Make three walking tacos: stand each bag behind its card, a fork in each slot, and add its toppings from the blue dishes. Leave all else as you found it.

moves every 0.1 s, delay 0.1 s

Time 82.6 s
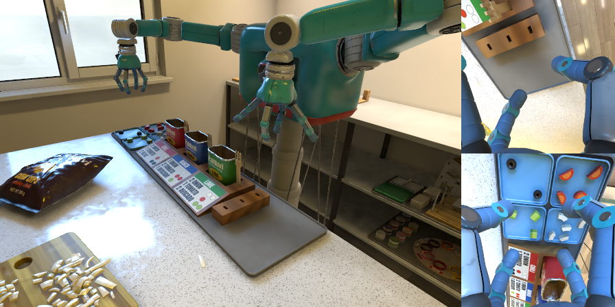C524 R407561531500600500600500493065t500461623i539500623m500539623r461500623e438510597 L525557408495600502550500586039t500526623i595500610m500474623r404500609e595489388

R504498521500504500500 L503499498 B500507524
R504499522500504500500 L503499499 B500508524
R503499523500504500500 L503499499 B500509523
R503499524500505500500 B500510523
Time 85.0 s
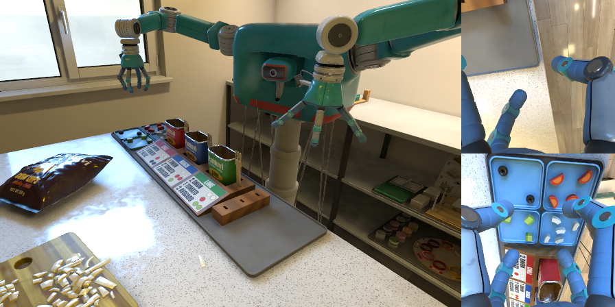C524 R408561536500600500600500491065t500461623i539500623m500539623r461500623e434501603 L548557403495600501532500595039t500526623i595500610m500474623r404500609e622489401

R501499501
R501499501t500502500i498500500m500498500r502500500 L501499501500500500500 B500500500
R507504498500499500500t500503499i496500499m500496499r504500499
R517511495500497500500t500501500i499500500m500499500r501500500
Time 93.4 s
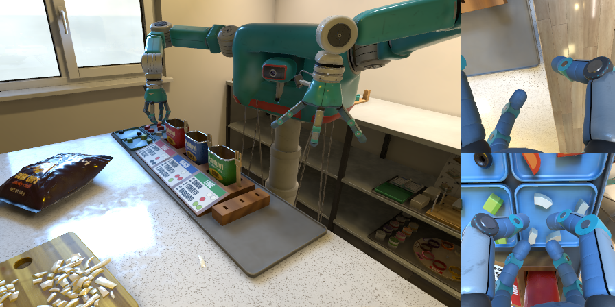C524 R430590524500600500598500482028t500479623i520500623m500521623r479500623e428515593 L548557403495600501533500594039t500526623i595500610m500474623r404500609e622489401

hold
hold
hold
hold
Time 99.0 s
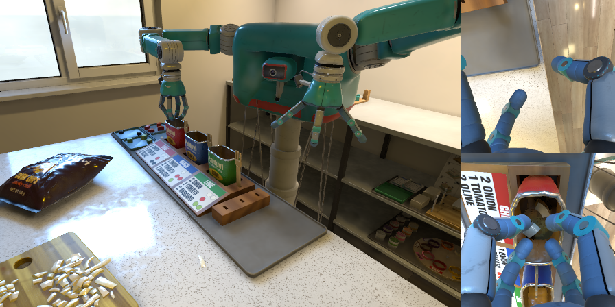C524 R452575496500600499599500483025t500481623i519500623m500519623r482500623e423519562 L548557403495600501533500594039t500526623i595500610m500474623r404500609e622489401

R476500532t500499500i502500500m500502500
R471511537t500499500
R471516537500501500500t500498500r498500500
R471518536
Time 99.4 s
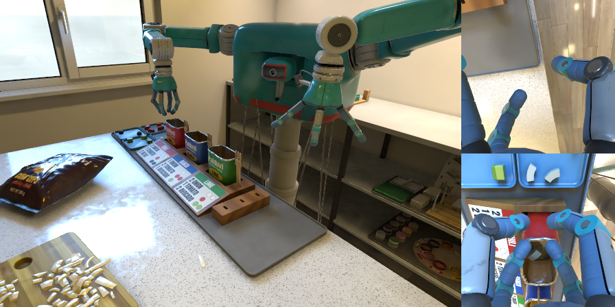C524 R441577509500600500598500483028t500480623i521500623m500521623r480500623e424515577 L548557403495600501533500594039t500526623i595500610m500474623r404500609e622488401

R471518536i501500500m500501500r498500500
R471518536
R472517536t500499500i501500500m500501500r499500500
R475515531i501500500m500501500
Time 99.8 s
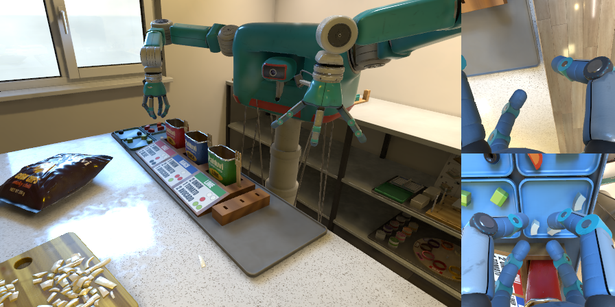C524 R429585525500600500598500482030t500478623i521500623m500521623r478500623e428513594 L548557403495600501533500594039t500526623i595500610m500474623r404500609e622489401

R480512525
R489506514
hold
hold
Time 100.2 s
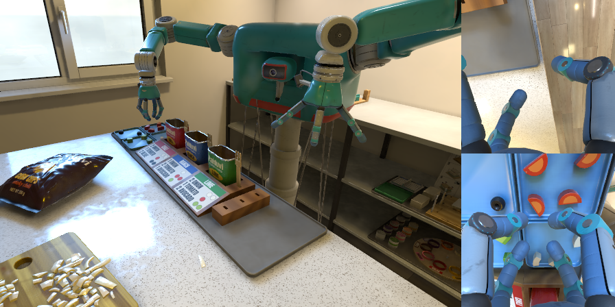C524 R421589534500600500598500482031t500478623i522500623m500522623r478500623e432511601 L548557403495600501533500594039t500526623i595500610m500474623r404500609e622488401

hold
R499511504501503499500
R497522507501506499500t500501500i498500500m500498500r502500500
R497526507500507500500i499500500m500499500r501500500
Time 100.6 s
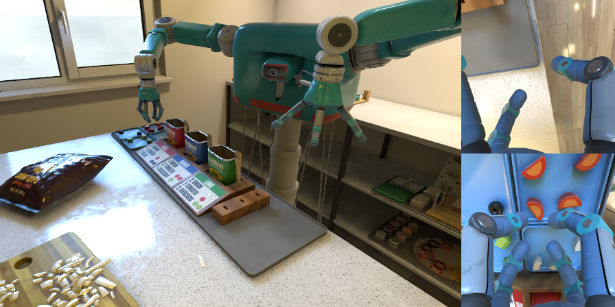C524 R421593535501600501598500479031t500478623i522500623m500522623r478500623e431511601 L548557403495600501533500594039t500526623i595500610m500474623r404500609e622488401

R498524504500505500500m500499500r499500500e498508498
R499519502i501500500m500501500r499500500
R500513501
R501506501
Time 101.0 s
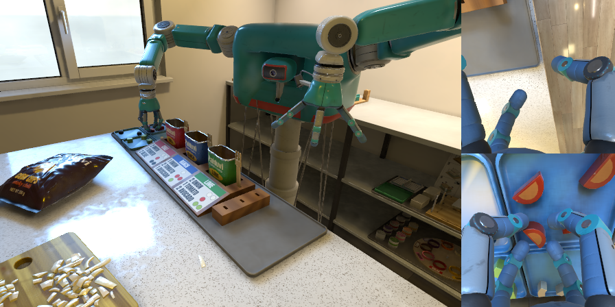C524 R420603537501600501596500474030t500479623i522500623m500521623r478500623e430516600 L548557403495600501533500594039t500526623i595500610m500474623r404500609e622489401

hold
R500499500
Rt500508500i491500500m500491500r508500500
Rt500502499i497500499m500497499r503500499
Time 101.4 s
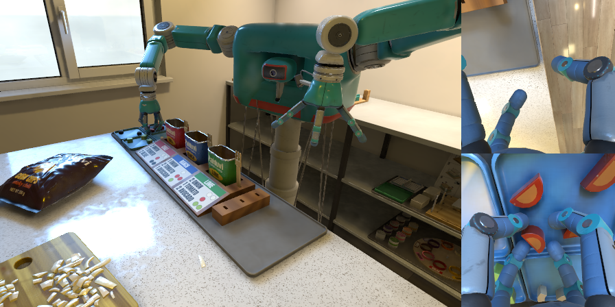C524 R420604537501600501596500474030t500479623i522500623m500522623r479500623e430517600 L548557403495600501533500594039t500526623i595500610m500474623r404500609e622489401

Rt500504498i492500497m500492497r507500497
Rt500504498i493500497m500493497r506500497
Rt500504499m500494498
Ri497500499r505500499
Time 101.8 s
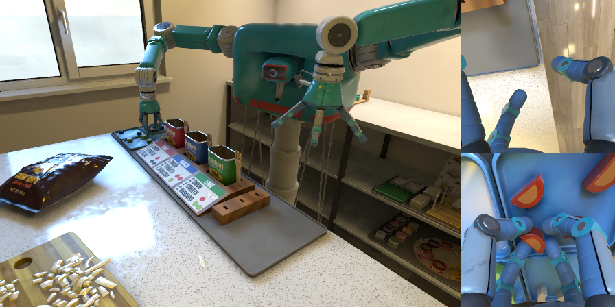C524 R420604537501600501596500474020t500483622i514500621m500516622r484500622e430517600 L548557403495600501533500594039t500526623i595500610m500474623r404500609e622489401

Ri499500500
hold
hold
R501484500
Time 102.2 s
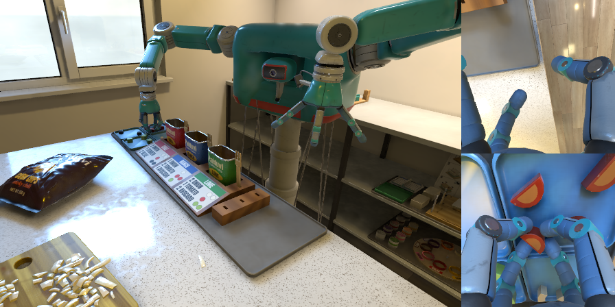C524 R420604537501600501596500474020t500483622i512500621m500516622r484500622e430517600 L548557403495600501533500594039t500526623i595500610m500474623r404500609e622489401

R503470497499499500500
R512464487
R521467476500499500500
R526470468500498500500
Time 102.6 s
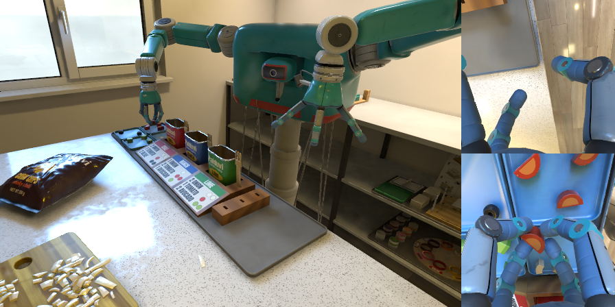C524 R423592533500600500597500474020t500483622i512500621m500516622r484500622e431513600 L548557403495600501533500594039t500526623i595500610m500474623r404500609e622489401

R528474466500498500500
R529475465500498500500
R529475465e489503465
R528475465500499500500e491500461
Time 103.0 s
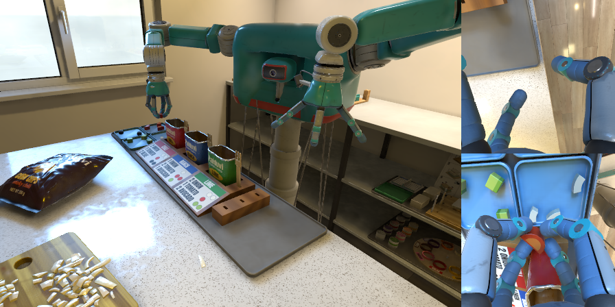C524 R435581517500600500597500477020t500483622i512500621m500516622r484500622e427514590 L548557403495600501533500594039t500526623i595500610m500474623r404500609e622489401

R528476465500498500500
R529476465500498500500
R528477464499498500500
R527493467
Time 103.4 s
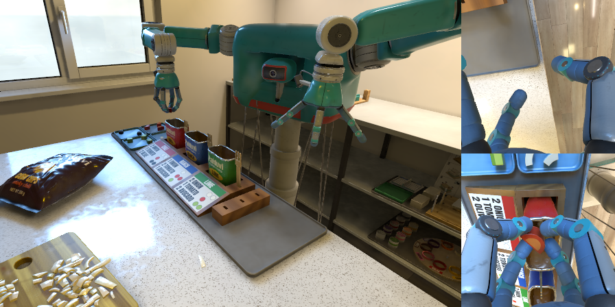C524 R448571501500600500598500480020t500483622i512500621m500516622r484500622e423515572 L548557403495600501533500594039t500526623i595500610m500474623r404500609e622489401

R524509471500499500500
R515521483500499500500
R506524494499499500500
R501515500499499500500
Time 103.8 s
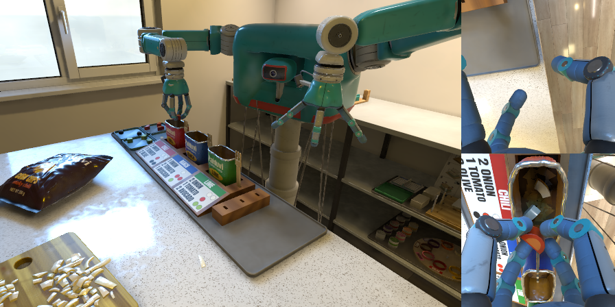C524 R456576490500600500598500481020t500483622i512500621m500516622r484500622e423519556 L548557403495600501533500594039t500526623i595500610m500474623r404500609e622489401

R500504501
hold
hold
hold
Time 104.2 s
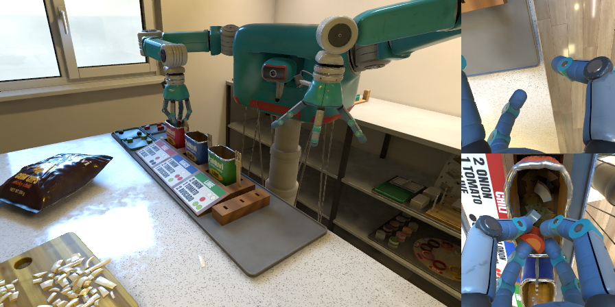C524 R456579490500600499598500482020t500483622i512500621m500516622r484500622e424521555 L548557403495600501533500594039t500526623i595500610m500474623r404500609e622489401

hold
R501499502
hold
hold
